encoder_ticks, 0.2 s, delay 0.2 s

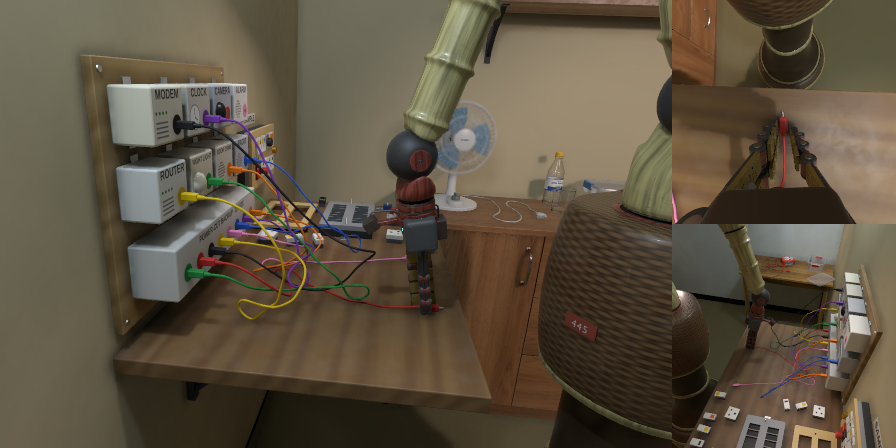R joints 21 21 41 100 -10 29 -168, 409 -165 22, -21 -1 -98, 39 92 -9, 18. Torso joints 318. Base. Camera 859 451 405, -38 -87 -31, -92 38 4
2281,2285,2517,3188,1938,2380,137,18,318,0,0,2048

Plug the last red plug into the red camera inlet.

2282,2287,2517,3186,1938,2380,136,0,318,0,0,2048
